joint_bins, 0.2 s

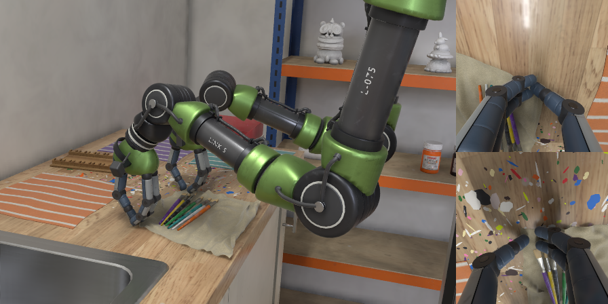R joints -15 0 111 -12 -75 -161, 507 -129 927, -2 1 -100, -100 8 2, 8, tips 0 -12 145, 12 12 147, -12 12 146. L joints -18 4 107 -10 -73 -166, 526 91 932, -2 0 -100, 100 -7 -2, 0, tips 0 6 146, 12 -2 148, -12 -4 148. Torso joints 697. Base. Camera 86 950 1330, 28 -92 -27, -95 -30 5

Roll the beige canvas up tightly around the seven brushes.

130 132 123 130 130 125 21 128 128 128 128 128 128 128 128 128 128 129 127 128 128 129 0 128 128 128 128 128 128 128 128 128 128 128 128 128
